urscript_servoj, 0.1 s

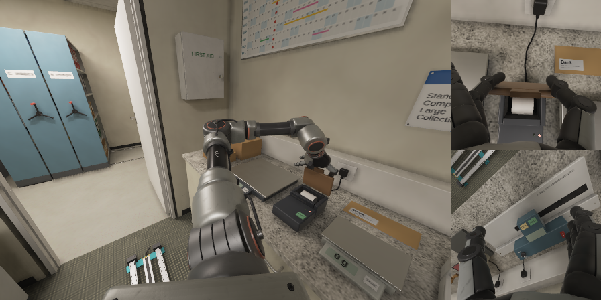R joints 122 -16 -113 25 132 -105 -50, 670 2 319, 0 0 -100, 0 100 0, 126, tips 0 -75 145, 23 74 147, 0 74 147, -23 74 147. L joints 25 103 -20 100 -103 62 -49, 521 642 173, 56 33 -76, 50 -87 0, 64, tips 0 42 145, 23 -102 130, 0 -40 146, -23 -102 129. Torso joints 632. Base. Camera 56 91 519, 7 92 -39, 100 -7 0
servoj([2.1292, -0.2757, -1.9792, 0.4392, 2.2986, -1.8352, -0.8687]) # right
rq_move(0) # right
set_thumb([0.000, -0.075, 0.145]) # right
set_index([0.023, 0.074, 0.147]) # right
set_middle([0.000, 0.074, 0.147]) # right
set_ring([-0.023, 0.074, 0.147]) # right
servoj([0.4381, 1.8014, -0.3438, 1.7481, -1.7906, 1.0776, -0.8521]) # left
rq_move(126) # left
set_thumb([0.000, 0.042, 0.145]) # left
set_index([0.023, -0.102, 0.130]) # left
set_middle([0.000, -0.040, 0.146]) # left
set_ring([-0.023, -0.102, 0.129]) # left
set_torso([0.632])
set_base([0.000, 0.000, 0.0000])

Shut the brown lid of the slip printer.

servoj([2.1302, -0.2759, -1.9796, 0.4405, 2.2987, -1.8354, -0.8682]) # right
servoj([0.5147, 1.9037, -0.4946, 1.8526, -1.7544, 0.9931, -0.7802]) # left
rq_move(125) # left
set_base([0.000, 0.000, 0.0001])
